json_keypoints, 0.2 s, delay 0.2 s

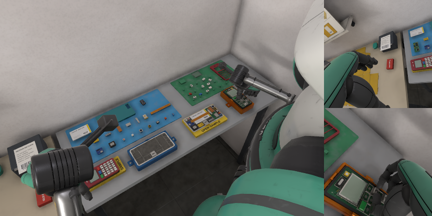R 238 -477 30, 0 0 -100, -37 -93 0, 4, tips 17 32 106, 19 59 108, 6 45 63, -10 42 56, -22 42 51. L 415 274 340, 0 0 -100, -100 0 0, 96, tips 15 12 123, 21 -106 124, 4 -106 125, -12 -107 122, -28 -104 102. Base. Camera 116 328 812, 39 -53 -75, -83 -56 -3
{"right": {"points": [238.1, -477.0, 150.3, 242.5, -465.4, 30.3, 233.5, -488.0, 30.3], "thumb": [17.4, 32.3, 106.4], "index": [18.7, 58.5, 108.1], "middle": [6.5, 44.7, 62.8], "ring": [-10.5, 42.3, 56.1], "little": [-22.0, 41.6, 50.8]}, "left": {"points": [414.8, 273.7, 460.4, 356.8, 273.6, 340.4, 472.8, 273.7, 340.4], "thumb": [15.1, 12.0, 123.1], "index": [21.1, -105.7, 124.2], "middle": [4.0, -106.2, 125.3], "ring": [-12.5, -106.9, 121.5], "little": [-28.1, -104.4, 102.2]}, "base": [0.0, 0.0, 0.000]}

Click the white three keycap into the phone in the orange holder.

{"right": {"points": [238.1, -477.0, 154.1, 242.5, -465.5, 34.1, 233.6, -488.0, 34.1], "thumb": [17.4, 33.9, 106.4], "index": [18.6, 59.6, 108.0], "middle": [6.5, 44.1, 71.8], "ring": [-10.4, 40.4, 64.2], "little": [-21.5, 40.0, 57.1]}, "left": {"points": [414.9, 273.7, 460.4, 356.9, 273.6, 340.4, 472.9, 273.7, 340.4]}}
